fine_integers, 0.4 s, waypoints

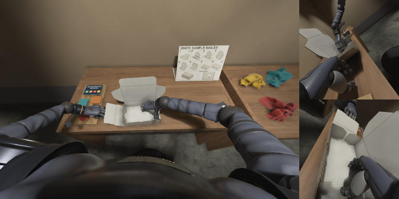R 448 66 17, 0 0 -100, 25 97 0, 66, tips 15 8 124, 21 89 126, 4 90 125, -12 92 121, -27 93 108. L 353 386 32, 8 -27 -96, -26 93 -28, 27, tips 15 -26 124, 21 -68 125, 4 -68 125, -13 -68 122, -28 -71 109. Base. Head 8 57. Camera 115 10 721, 54 8 -84, 14 -99 0
44752,6648,1683,3895,31165,67,6632,1527,801,12402,2077,8877,12550,409,8989,12477,-1211,9158,12122,-2735,9276,10793,35315,38592,3219,-4179,30444,-4305,2700,1509,-2575,12391,2105,-6761,12546,419,-6791,12497,-1254,-6809,12200,-2773,-7076,10910,0,0,0,1406,10005

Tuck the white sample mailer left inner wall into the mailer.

44450,5859,-153,3902,31267,-323,7160,1522,330,12418,2145,9006,12562,393,8957,12529,-1208,9174,12122,-2779,9216,10788,36981,32668,5386,-4055,29621,-7298,2734,1521,-2545,12397,2103,-6780,12550,442,-6788,12503,-1257,-6804,12203,-2764,-7061,10908,-3,0,0,1413,10002
